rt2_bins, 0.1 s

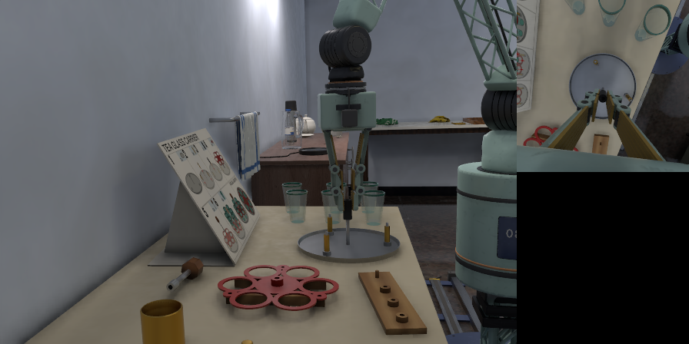R 425 -450 112, 0 0 -100, -19 98 0, 18. Camera 1535 -396 358, -96 -22 -16, -22 97 -4

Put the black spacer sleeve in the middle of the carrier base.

0 128 128 119 128 128 128 255
